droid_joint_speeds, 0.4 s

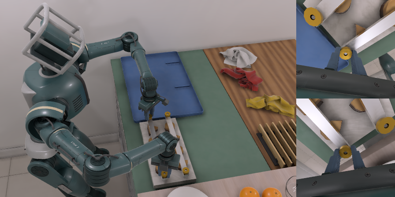R joints 100 49 -110 91 -84 79 -36, 501 -283 83, -1 -2 -100, 97 -25 -1, 27. L joints 95 24 -101 99 -87 81 34, 440 56 84, 0 1 -100, -65 -76 0, 27. Torso joints 385. Base. Camera 422 -1062 1239, 1 73 -68, 100 -1 0

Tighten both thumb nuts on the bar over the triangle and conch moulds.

[0.05, -0.02, -0.08, 0.00, 0.03, -0.04, 2.03, 0.86, -0.01, 0.00, 0.01, 0.00, -0.01, 0.01, -2.08, 0.86, 0.000, 0.000, 0.000, 0.000]
